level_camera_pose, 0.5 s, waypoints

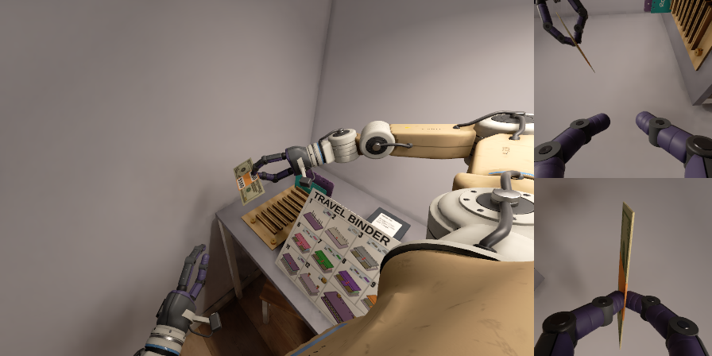R -28 339 435, -93 37 1, -37 -92 -16, 0, tips 0 -5 144, 0 6 146. L -151 440 251, 15 0 99, 0 100 0, 24, tips 0 20 146, 0 -20 146. Base. Head -40 39. Camera 669, 0 63 77, 100 0 0
R493585359407537501463408484000t500500500i500500500 L462610313515500599500600500024t500500500i500500500 B500500500 E500500

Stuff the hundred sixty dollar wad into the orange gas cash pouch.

R487587358405532499468406488000t500528481i500458467 E501500
